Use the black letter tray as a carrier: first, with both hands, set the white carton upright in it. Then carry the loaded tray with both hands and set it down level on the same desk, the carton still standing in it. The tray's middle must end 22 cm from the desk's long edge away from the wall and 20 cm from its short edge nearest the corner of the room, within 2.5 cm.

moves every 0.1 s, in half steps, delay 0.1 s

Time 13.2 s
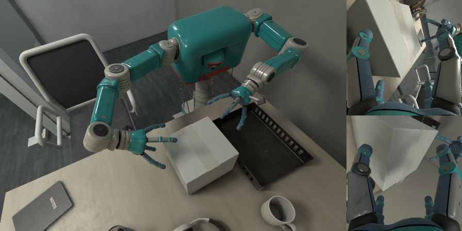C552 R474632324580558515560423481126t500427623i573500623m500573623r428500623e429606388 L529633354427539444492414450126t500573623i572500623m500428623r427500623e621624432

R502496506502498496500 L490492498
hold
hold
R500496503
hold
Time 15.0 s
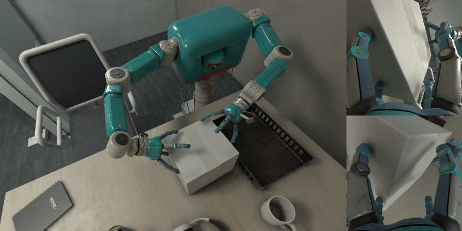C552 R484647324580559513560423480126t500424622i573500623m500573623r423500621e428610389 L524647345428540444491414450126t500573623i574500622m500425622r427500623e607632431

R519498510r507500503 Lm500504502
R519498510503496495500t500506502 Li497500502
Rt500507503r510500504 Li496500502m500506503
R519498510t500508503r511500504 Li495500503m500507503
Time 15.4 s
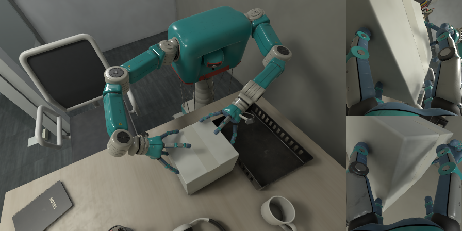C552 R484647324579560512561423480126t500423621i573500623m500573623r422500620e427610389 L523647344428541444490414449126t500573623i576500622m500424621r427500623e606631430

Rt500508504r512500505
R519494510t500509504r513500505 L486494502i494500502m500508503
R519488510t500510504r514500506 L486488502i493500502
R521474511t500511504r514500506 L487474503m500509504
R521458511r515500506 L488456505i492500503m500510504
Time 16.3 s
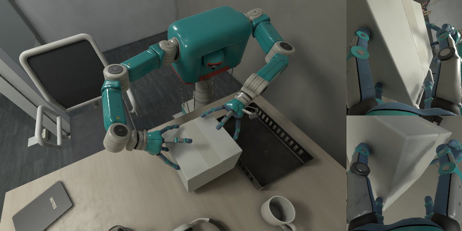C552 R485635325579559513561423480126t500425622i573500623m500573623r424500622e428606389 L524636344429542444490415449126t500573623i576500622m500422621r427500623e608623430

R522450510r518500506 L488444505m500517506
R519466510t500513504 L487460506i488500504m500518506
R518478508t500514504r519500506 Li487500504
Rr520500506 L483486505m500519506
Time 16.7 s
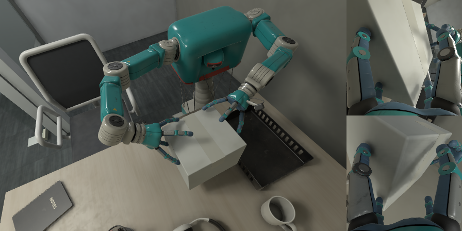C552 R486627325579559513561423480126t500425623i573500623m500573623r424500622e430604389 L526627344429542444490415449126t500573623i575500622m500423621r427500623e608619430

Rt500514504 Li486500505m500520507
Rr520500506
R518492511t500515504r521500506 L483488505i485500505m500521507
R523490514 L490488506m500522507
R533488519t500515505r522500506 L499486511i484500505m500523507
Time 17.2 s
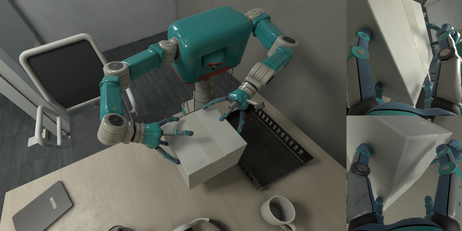C552 R487627325579559513561423480126t500426622i573500623m500573623r425500622e429603389 L526627344429542444490415449126t500573623i575500622m500423622r427500623e609619430

R548486524t500515505 L514482517
R563484530t500516505r523500506 L528480520i484500506m500524507
R580482536r523500507e504488502 L545480527i484500506m500525507
R591482543503496495500 L557478532495506507500i483500506m500526507
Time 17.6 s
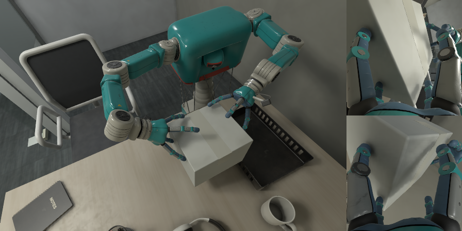C552 R494625328580559512561423480126t500426623i573500623m500573623r425500622e429601390 L534626347429542444490415449126t500573623i575500622m500424622r427500623e620619432

R600484548r524500507 L567480537m500526507
R603488548t500517505r525500507 L570484537i482500505m500526507
R604492549500496494500 L570488537m500527507
R604494549r526500507 L570490537i482500505
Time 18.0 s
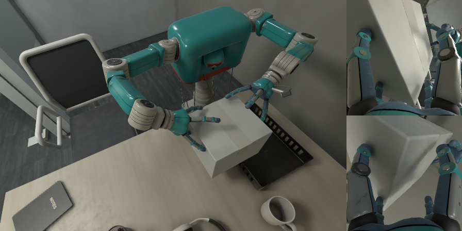C552 R512624335579560512561423479126t500426623i573500623m500573623r425500622e431600389 L552624354428542445489415449126t500573623i574500623m500425622r427500623e637621439

R606496551503496495500 L571492539495506507500i482500505m500528507
R603498551t500517505 L571494536i482500505
R600500548502496493500r526500506 L568498536i481500506m500529507
R595504547r527500506 L562498534
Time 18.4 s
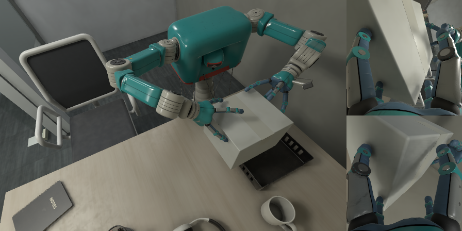C552 R532624342579560512561423479126t500427623i573500623m500573623r426500623e437599385 L572625362428542445489415449126t500573623i574500623m500425622r427500623e651626449

R582504542 L549500529i481500506m500530507
R568502536503496495500 L535498522
R550500530r526500506 L518496514i480500505m500531507
R537498524 L502492509495504507500
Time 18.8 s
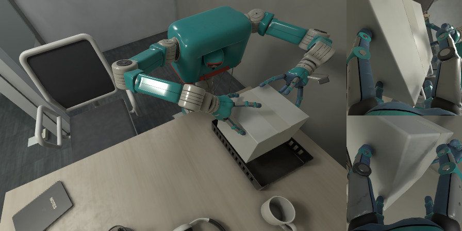C552 R546627348580559511560423478126t500428624i573500623m500573623r427500623e443598382 L586627367428542445489415449126t500573623i574500623m500425622r427500623e658628456

R526496520500496494500 L491492505m500532507
L486492502495504507500
Li480500506m500533507
Lm500533507
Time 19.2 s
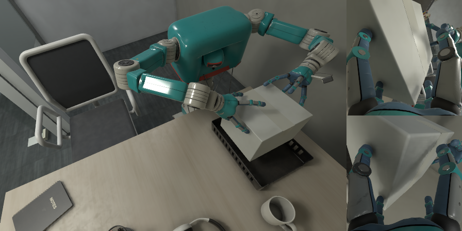C552 R547627349580559510560423478126t500428624i573500623m500573623r427500623e444598382 L587627368427542446489415449126t500573623i573500623m500425622r427500623e659629457

Lm500533507
R516498512t500515504 L482494500m500534507
R516508512 L483504499495504507500
R516522512503496495500 L483520496
R516534512 L483532496495504507500m500534506
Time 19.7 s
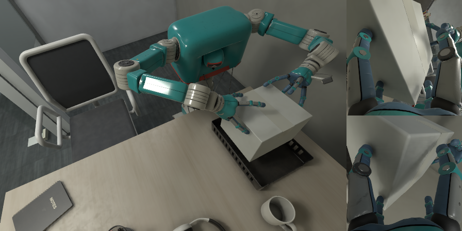C552 R547629348580559510560423478126t500428624i573500623m500573623r427500623e444599382 L588630368427542446488415449126t500573623i573500623m500426623r427500623e659631457

R518544514 L480540499
R518548514 L480542502
R516546515 L480540502
R515538514502496493500t500514503 L480534499m500533506
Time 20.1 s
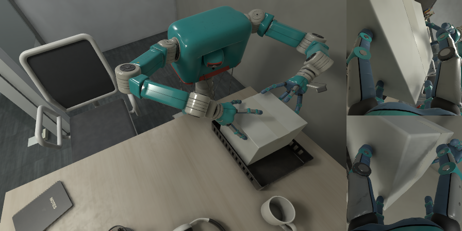C552 R548640348580560510560423478126t500428623i573500623m500573623r427500623e443603381 L588641368427542446488415449126t500573623i573500623m500427623r427500623e659638459

R515528514 L480524499
R516518515r526500506 L479514500
R516508515t500514504 L479504500i481500505
R516504515 L480502499
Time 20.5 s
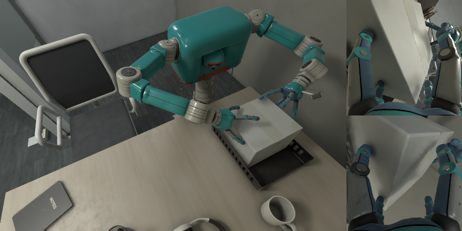C552 R547646348580559509560423478126t500427623i573500623m500573623r427500623e443606380 L588647368427542446488414450126t500573623i571500624m500428623r427500623e659640459

hold
Li484500504m500529505
L480498499i485500504m500528505
Li486500503m500527505
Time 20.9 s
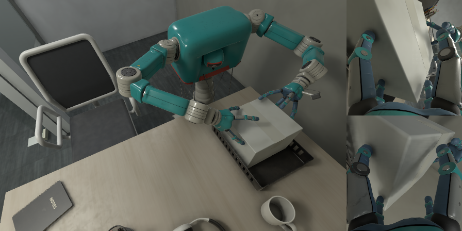C552 R547647348580559509560423478126t500428623i573500623m500573623r427500623e443606380 L588647368427542447487415450126t500573623i569500624m500431625r427500623e659641459

Rt500513504 Li487500503m500526505
Li488500503m500525505
Li489500503m500524505
Li490500503
Rt500512504 Lm500523505
Li491500503m500522505
R515502514 L483498499i491500503m500521505
R511502512t500512504 L487498501i492500503m500521505
R501502507t500511504r525500506 L497496505m500520505
R491500502 L505496509i493500502m500518504
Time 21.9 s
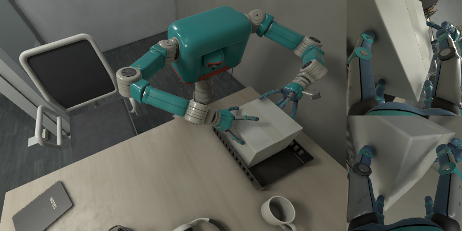C552 R546647348580559510560423478126t500432625i573500623m500573623r432500625e442606380 L589647368426542447488414450126t500573623i569500625m500433626r427500623e659641460

R483496496505496493500t500507502r520500504 L516492512498502507500i495500502
R476492491508496493500t500502500r514500503 L525488513499502508500i498500500m500511502
R473494484513494491500t500493497r506500501 L530494511502502511500i506500498m500504501
R473498478519494486500t500490496r490500498 L531500505508502515500i508500497m500487497
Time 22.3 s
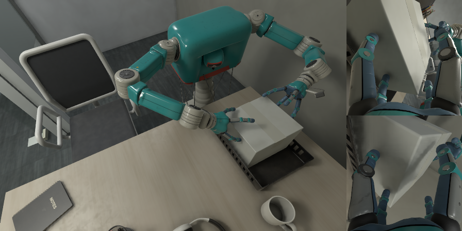C552 R542646345582555516557422475123t500436626i573500623m500573623r449500629e440609381 L594646370423538448492414450113t500573623i565500626m500446628r427500623e661644463

R475504477524494485500t500491497r481500495 L530504501510502518500i508500497m500483495
R477504477527494485500r482500495 L527504498511504519500m500484495
R480504477527494482500r488500496 L527504498511504519500
R479506476528494481500 L526506499510504518500
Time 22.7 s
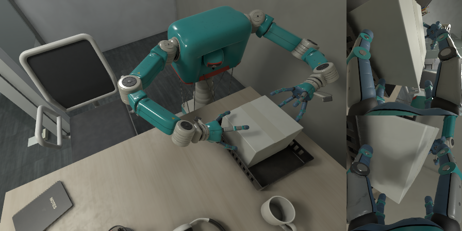C552 R536648340588537530547421460126t500427623i573500623m500573623r430500624e442618379 L601648370416530454504419441126t500573623i572500623m500428624r427500623e660648464

R479512479527494482500r497500499 L524512500510504521500
R481520482527494482500 L524520500510504523500
R484532482525494480500 L523534501504502526500
R486544483524496479500 L520544501499502530500
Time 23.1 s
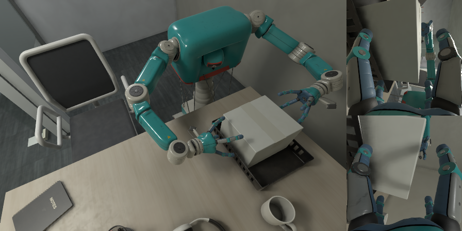C552 R533653336590520539539424448126t500427623i573500623m500573623r427500623e448629377 L606652370412518457514423437126t500573623i573500623m500428623r427500623e657654464

R487546488524498479500 L518548503501502531500
R486546491523498480500 L514546504499502530500
R491534492517500486500 L511534504499502523500
R493520495511500491500 L508520503499500514500
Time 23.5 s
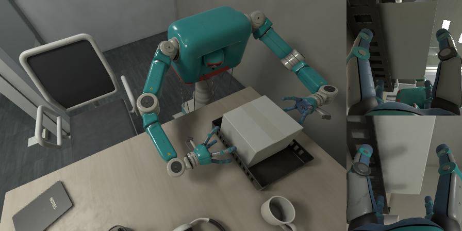C552 R530663333591499541528429436126t500427623i573500623m500573623r427500623e456641377 L609663370409498459530429437126t500573623i573500623m500428623r427500623e650664464

R496508498506500495500 L503508503501500507500
hold
hold
R500498503
hold
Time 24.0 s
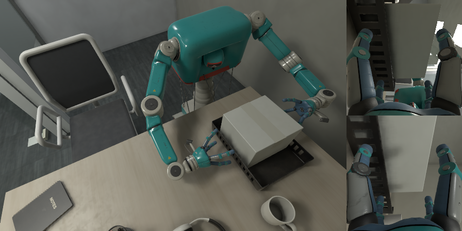C552 R530664333591497541527429434126t500427623i573500623m500573623r427500623e458643377 L610663370409496459532430437126t500573623i573500623m500428623r427500623e649665464

hold
R504498505 L494500500
R512500508 L486502496
R523504511 L475504490
R530508516 L470506487
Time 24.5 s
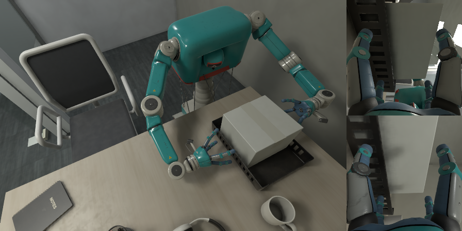C552 R531664334591497541527429435126t500427623i573500623m500573623r427500623e458643377 L608664369409496459532430437126t500573623i573500623m500428623r427500623e648665463

R530508516 L467506486
R529504515 L468504488
R525500513 L475502490
R519498513 L479500492
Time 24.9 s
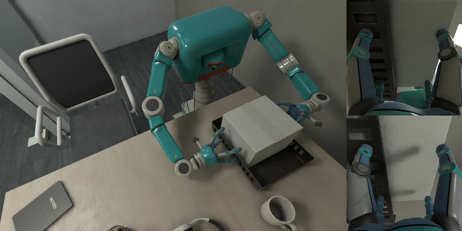C552 R538666337591497541527429434126t500427623i573500623m500573623r427500623e459644377 L601666366409496459532430437126t500573623i573500623m500427623r427500623e645666460

R519498513 L479498494
R522498513 L476498494
Lm500502501
Rr502500501 Li499500501
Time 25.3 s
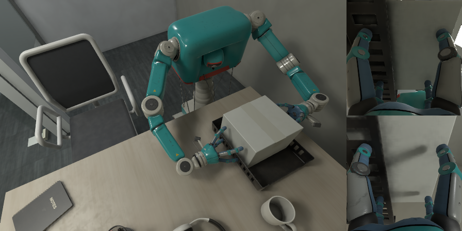C552 R539666337592500540529429435126t500426623i573500623m500573623r426500623e458643377 L601666365409499458530430436126t500573623i573500622m500425622r427500623e645665460

Rt500502501
Lm500503502
R519498513 Lm500504502
R519494513 L479494497
R518488514t500503501r503500501 L479488497
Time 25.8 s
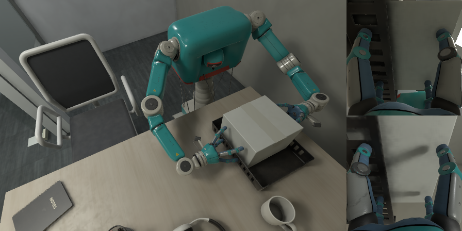C552 R539666337592501540529430435126t500426622i573500623m500573623r426500623e458643377 L600666365409500458530430435126t500573623i574500623m500425622r427500623e645665460

R518476514501496492500 L479476497494500505500i498500501m500505502
R516464515t500504502 L480464499
R515454514501498489500r505500502 L483456502492502507500m500508503
R513456512t500505503r507500503e496484498 L483454502492502507500i494500503m500510504
